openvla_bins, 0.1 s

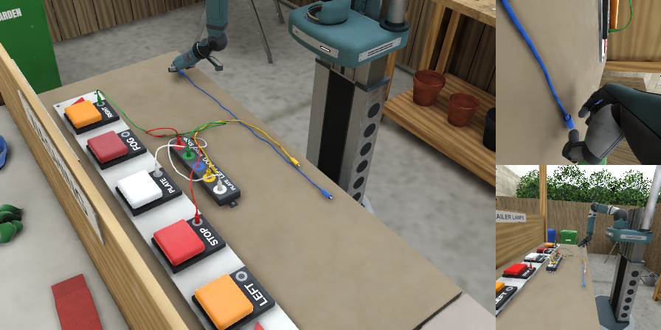R -260 -375 1897, -25 10 96, -92 29 -27, 14, tips 17 26 107, 17 68 108, 6 43 74. Base. Camera 1005, 0 -74 -67

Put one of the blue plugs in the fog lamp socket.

128 130 130 128 128 128 39 128 128 128 128 128 128 128 128 128 128 128 128
